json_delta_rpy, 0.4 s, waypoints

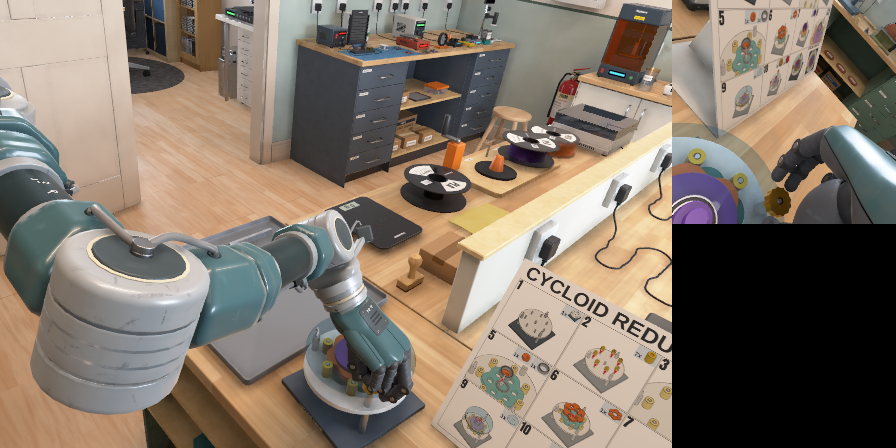R 382 -512 120, -1 0 -100, 26 -97 0, 31, tips 15 24 124, 24 70 126, 6 69 125, -10 40 66, -22 39 60. Base. Camera -46 -775 659, 65 56 -51, 70 -70 12

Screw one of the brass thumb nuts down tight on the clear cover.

{"arm": {"position": {"x": -0.1, "y": -0.4, "z": -0.6}, "rotation": {"roll": 0.1, "pitch": 0.1, "yaw": -0.1}, "grip": 0.23, "thumb": {"thumb_x": 0.0, "thumb_y": 4.0, "thumb_z": 0.0}, "index": {"index_x": 0.0, "index_y": -6.4, "index_z": -0.6}, "middle": {"middle_x": 0.0, "middle_y": -5.0, "middle_z": 0.0}, "ring": {"ring_x": 0.0, "ring_y": 0.0, "ring_z": 0.1}, "little": {"little_x": 0.2, "little_y": 0.0, "little_z": 0.0}}, "base": {"forward": 0.0, "left": 0.1, "turn_left": 0.0}}
